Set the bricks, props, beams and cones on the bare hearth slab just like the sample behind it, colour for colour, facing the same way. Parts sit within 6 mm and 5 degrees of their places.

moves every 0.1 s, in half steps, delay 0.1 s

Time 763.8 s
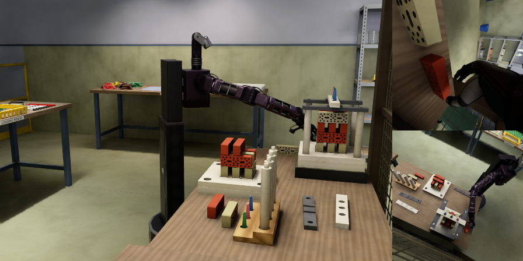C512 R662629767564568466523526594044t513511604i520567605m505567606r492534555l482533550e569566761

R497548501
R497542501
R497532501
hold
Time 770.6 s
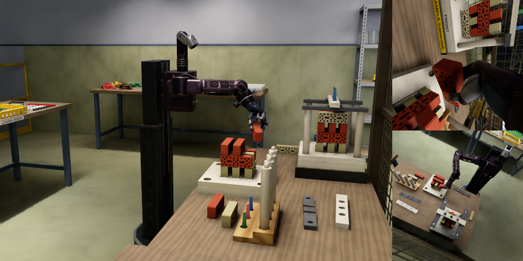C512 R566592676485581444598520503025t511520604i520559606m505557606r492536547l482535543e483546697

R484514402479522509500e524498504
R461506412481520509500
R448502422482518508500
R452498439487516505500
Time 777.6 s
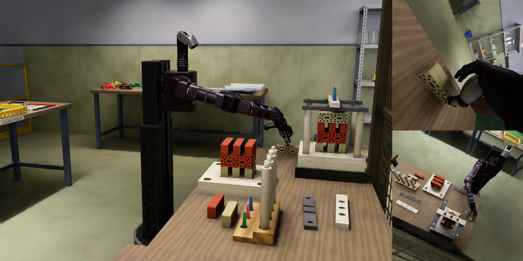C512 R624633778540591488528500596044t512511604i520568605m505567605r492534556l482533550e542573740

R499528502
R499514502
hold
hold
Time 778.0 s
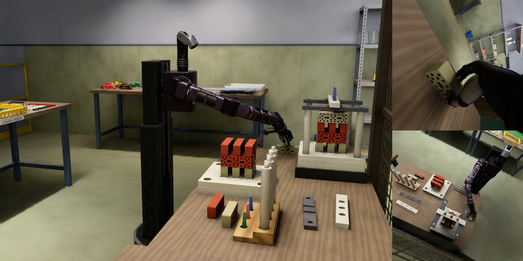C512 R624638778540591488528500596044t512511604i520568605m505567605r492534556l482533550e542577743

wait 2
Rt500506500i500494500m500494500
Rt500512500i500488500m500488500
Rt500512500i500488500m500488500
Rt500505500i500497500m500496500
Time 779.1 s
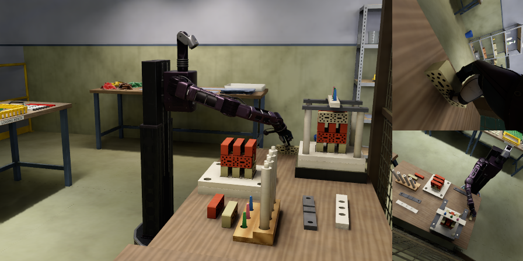C512 R624638778540591488528500596025t513521604i519558605m505558605r492534553l482533548e542577742

R498476504r500500498
R497452503r500500498l500500498e501462481
R484428502i498486496r500500498l500500498e496440462
R465412501
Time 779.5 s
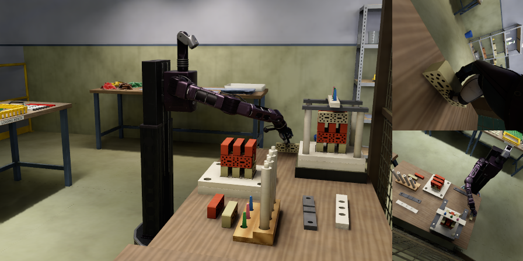C512 R624633778540591488528500596024t513521604i521557605m506558605r492534551l482534546e542574741

R443408496r500500498l500500498
R429404494
R420406495
R419406497500498500500t503526491i498487496r500501499l500501499e449420440
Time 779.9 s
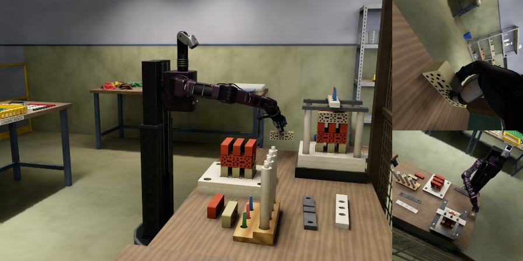C512 R613615777541591488528500596024t512521604i521557605m506558605r492534549l482534544e537559728

R417406496e448424448
R419406497e442430452
R417406496e442440458
R419408497r499501499e440446462
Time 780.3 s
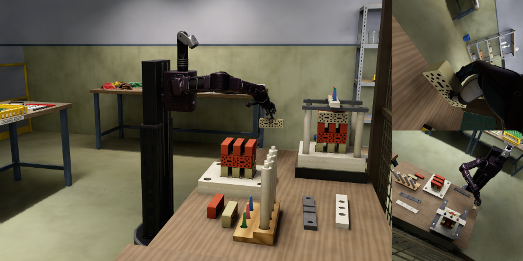C512 R598598775541590488527500596025t513521604i521557605m506558605r492535548l482535543e527545717

R422412496e438452466
R428416496e442458472
R440432499e451470477
R457448499e465478485
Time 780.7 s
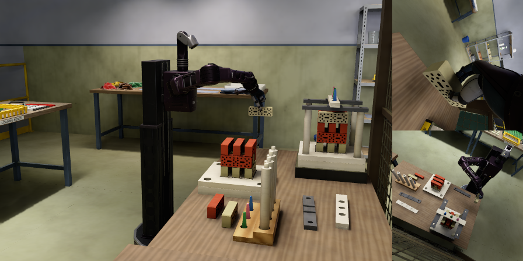C512 R583582774541590488527500596025t513521604i521557605m506558605r491536547l482535543e516535711

R476472501
R490486502
R498496504500498500500
hold
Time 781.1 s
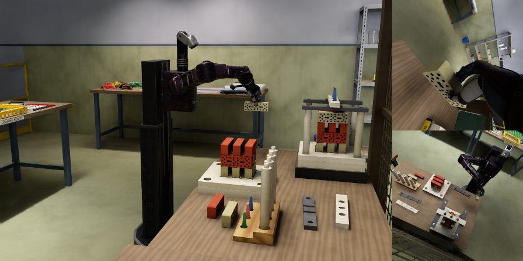C512 R579577774541591488527500596025t513521604i521557605m506558605r491536547l482535543e511532709

hold
hold
B500499500
B500494500
B500487500
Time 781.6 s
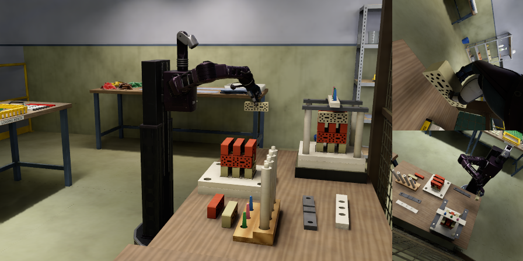C512 R579577774541591489526500597025t513521604i521557605m506558605r491536547l482535543e511532709

B500480500
B500474500
B500467500
B499461500
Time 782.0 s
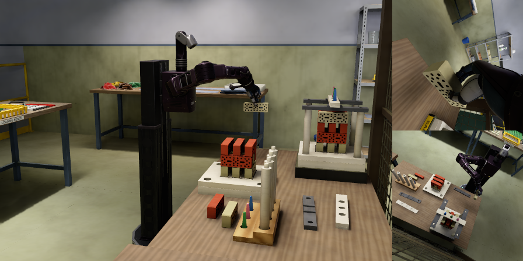C512 R577577767541591489526500596025t513521604i521557605m506558605r491536547l482535543e509532701

B499456500
B500451499
B500446499
B500442500
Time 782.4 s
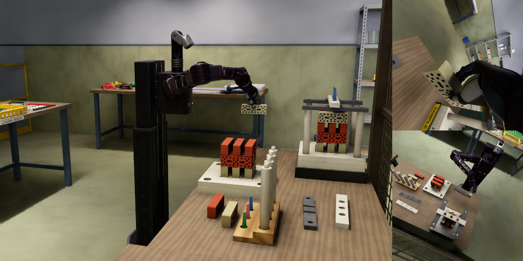C512 R572577749541591489526500596025t513521604i521557605m506558605r491536547l482535543e504532684

B499438500
B499436500
B499434500
B500433500
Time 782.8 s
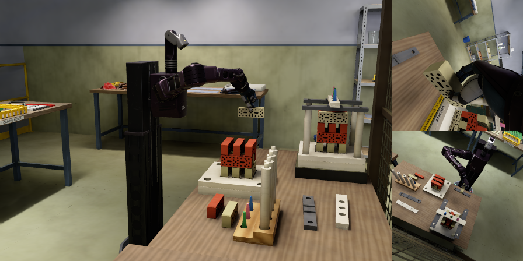C512 R565577725541591489526500596025t513521604i521557605m506558605r491536547l482535543e496532660

B500432499
B499432499
B499433500
B500435500
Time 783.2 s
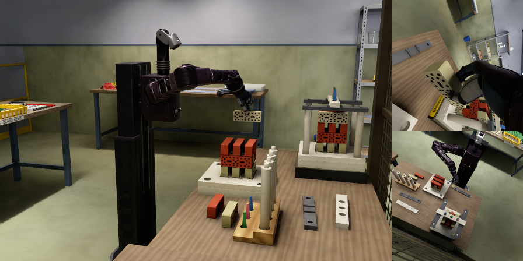C512 R557577698541591489526500596025t513521604i521557605m506558605r491536547l482535543e488532633

B500436500
R499498502 B499440499
B499443500
B500448500
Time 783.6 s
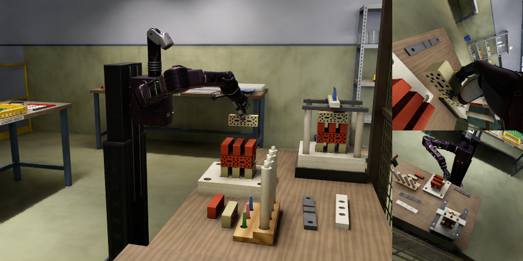C512 R549577672541591489527500596025t513521604i521557605m506558605r491536547l482535543e481532608

B500453500
B500458499
B499463500
B500469500
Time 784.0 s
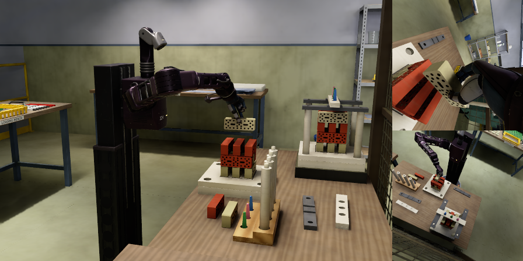C512 R543577652541591489527500596025t513521604i521557605m506558605r491536547l482535543e475532588

B500475500
B500482499
B499489500
hold
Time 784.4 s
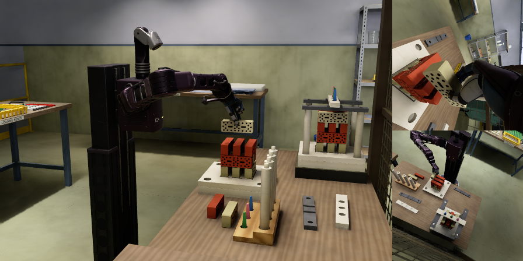C512 R540577642541591489527500596025t513521604i521557605m506558605r491536547l482535543e472532578

hold
hold
hold
hold
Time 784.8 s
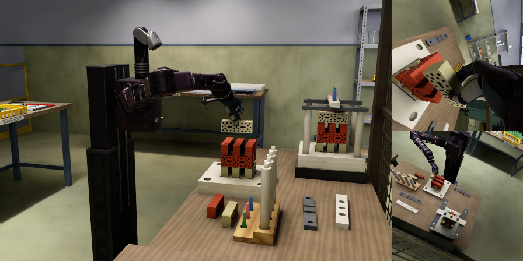C512 R540577642541591488527500596025t513521604i521557605m506558605r491536547l482535543e471532577

hold
hold
R498500504
R499508502
